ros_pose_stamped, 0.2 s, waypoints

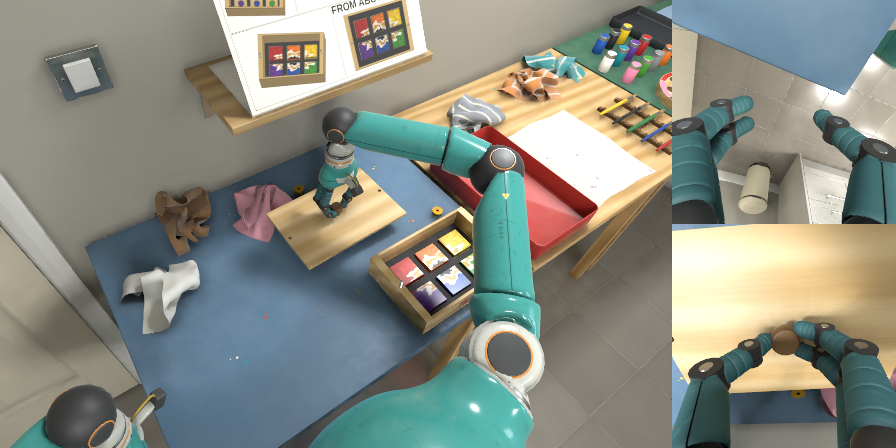R 583 -276 74, -1 -1 -100, 0 100 -1, 18, tips 0 -18 145, 12 17 146, -12 16 145. L 313 278 72, 0 0 -100, -95 -33 0, 58, tips 0 38 146, 12 -37 147, -12 -38 147. Base. Camera 33 137 862, 50 -38 -78, -56 -82 3
right_pose: {position: {x: 0.5826, y: -0.2756, z: 0.0740}, orientation: {x: 0.000, y: -1.000, z: 0.004, w: 0.003}}
right_gripper: {position: 0.0180}
right_thumb: {thumb_x: 0.0000, thumb_y: -0.0184, thumb_z: 0.1446}
right_index: {index_x: 0.0115, index_y: 0.0173, index_z: 0.1459}
right_middle: {middle_x: -0.0115, middle_y: 0.0161, middle_z: 0.1454}
left_pose: {position: {x: 0.3125, y: 0.2785, z: 0.0716}, orientation: {x: 0.814, y: -0.580, z: -0.001, w: 0.001}}
left_gripper: {position: 0.0581}
left_thumb: {thumb_x: 0.0000, thumb_y: 0.0379, thumb_z: 0.1457}
left_index: {index_x: 0.0115, index_y: -0.0371, index_z: 0.1466}
left_middle: {middle_x: -0.0115, middle_y: -0.0375, middle_z: 0.1467}
base: {forward: 0.0000, left: 0.0000, turn_left: 0.000}

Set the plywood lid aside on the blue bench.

right_pose: {position: {x: 0.5874, y: -0.3078, z: 0.0741}, orientation: {x: 0.000, y: -1.000, z: 0.005, w: 0.002}}
right_gripper: {position: 0.0031}
right_thumb: {thumb_x: 0.0000, thumb_y: -0.0036, thumb_z: 0.1386}
right_index: {index_x: 0.0115, index_y: 0.0052, index_z: 0.1417}
right_middle: {middle_x: -0.0115, middle_y: 0.0053, middle_z: 0.1415}
left_pose: {position: {x: 0.3124, y: 0.2787, z: 0.0717}, orientation: {x: 0.814, y: -0.580, z: -0.001, w: 0.001}}
left_gripper: {position: 0.0580}
left_thumb: {thumb_x: 0.0000, thumb_y: 0.0376, thumb_z: 0.1456}
left_index: {index_x: 0.0115, index_y: -0.0374, index_z: 0.1471}
left_middle: {middle_x: -0.0115, middle_y: -0.0374, middle_z: 0.1470}
